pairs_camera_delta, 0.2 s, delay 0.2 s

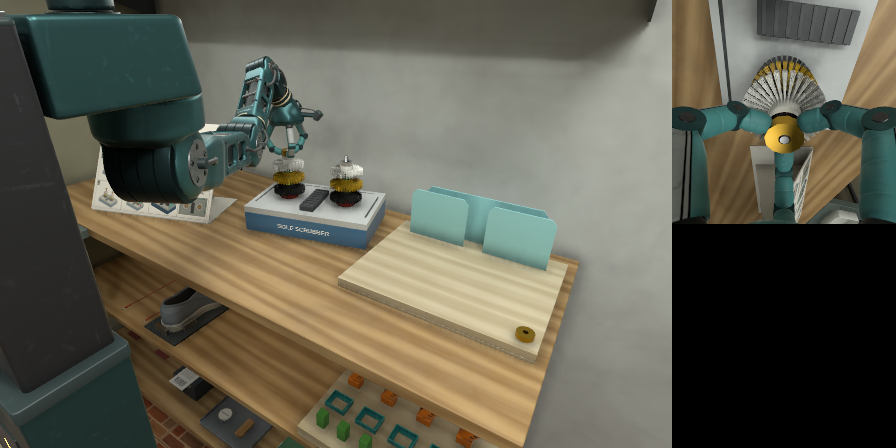R -137 -194 1183, 0 89 45, -68 33 -65, 27, tips 0 -22 135, 19 11 135, -20 11 135. Base. Camera 1366, 0 -89 -45

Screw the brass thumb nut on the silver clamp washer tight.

position x=+0 y=-1 z=-1 rotation rx=+0.0 ry=+24.8 rz=+12.7 grip=-16 thumb thumb_x=+0 thumb_y=+4 thumb_z=-3 index index_x=-6 index_y=-4 index_z=-4 middle middle_x=+7 middle_y=-4 middle_z=-4 | base forward=+0 left=+0 turn_left=+0.0
